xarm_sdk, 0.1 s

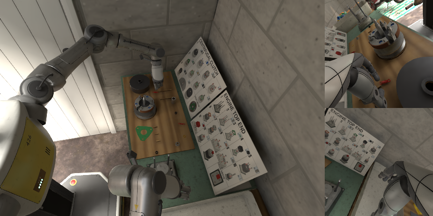R 553 -96 311, 0 0 -100, 100 0 0, 104, tips 9 -10 133, 25 112 135, 7 113 135, -11 113 131. L 548 603 59, -2 15 -99, -14 98 15, 11, tips 17 -31 122, 18 -70 124, 7 -47 80, -11 -44 72. Base. Camera 511 -262 1041, 6 57 -82, 100 -7 2
right.set_servo_cartesian([553.5, -96.4, 310.5, -179.9, 0.1, 90.0])
right.set_gripper_position(850)
right.move_thumb(8.8, -10.0, 133.1)
right.move_index(24.9, 112.2, 134.9)
right.move_middle(6.5, 112.7, 135.3)
right.move_ring(-11.4, 113.1, 131.3)
left.set_servo_cartesian([548.1, 602.6, 58.6, 171.5, -0.2, -171.8])
left.set_gripper_position(90)
left.move_thumb(16.5, -31.4, 122.2)
left.move_index(17.8, -70.0, 124.2)
left.move_middle(7.0, -47.2, 80.3)
left.move_ring(-11.2, -43.8, 71.7)
base.move(0.0, 0.0, 0.0)

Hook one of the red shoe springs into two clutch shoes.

right.set_servo_cartesian([553.2, -96.4, 310.6, -179.9, 0.1, 90.0])
left.set_servo_cartesian([546.0, 594.5, 69.4, 175.7, -0.2, -177.8])
left.move_thumb(16.2, -31.3, 122.2)
left.move_index(17.7, -69.7, 124.1)
left.move_middle(7.0, -47.2, 80.4)
left.move_ring(-11.1, -43.8, 71.8)
